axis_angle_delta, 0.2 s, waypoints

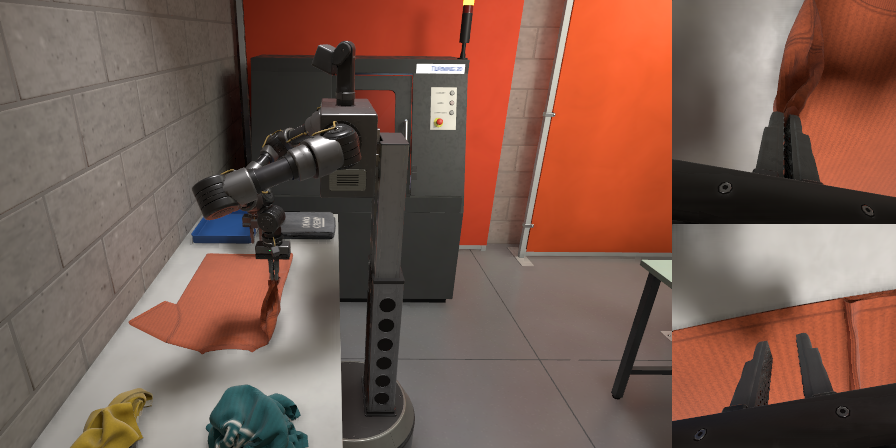R 424 -288 82, 1 0 -100, -100 2 -1, 24. L 287 210 182, 0 0 -100, 100 -2 0, 4. Base. Camera 108 1546 934, -2 -92 -39, -100 2 1

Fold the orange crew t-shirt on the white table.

right position: 0.0 0.0 0.0
left position: 0.9 0.0 -0.3; rotation: 0.21 0.98 0.00 0.8; gripper: 0.1
base: 0.0 0.0 0.0
